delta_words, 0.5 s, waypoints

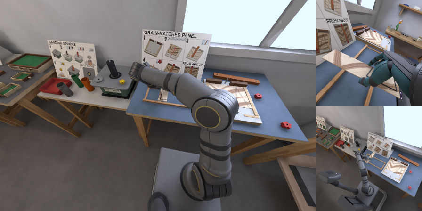R 38 429 433, 7 91 41, 98 1 -19, 26, tips 13 13 104, 13 66 105, 5 37 54. Base. Camera 1371, 0 80 60, 100 0 0

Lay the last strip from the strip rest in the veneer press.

R right 31 up 12 away 1 tipaway 1 ccw 10 close 15t501517497i501483497m500500500
